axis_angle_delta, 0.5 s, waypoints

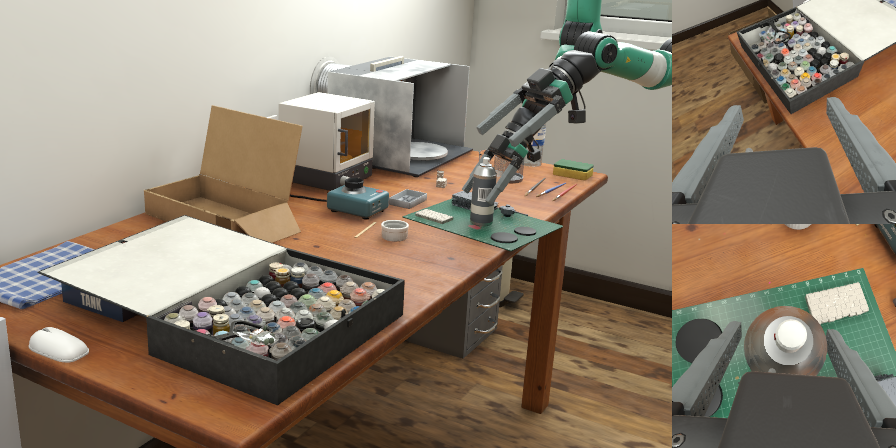R 307 -133 77, 61 -1 -79, -2 -100 0, 80. L 535 200 317, 84 0 -54, 0 -100 0, 80. Base. Camera 1501 1375 686, -45 -82 -34, -88 47 2

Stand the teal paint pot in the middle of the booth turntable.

right position: -6.1 -0.2 3.3
base: 0.0 0.0 0.0
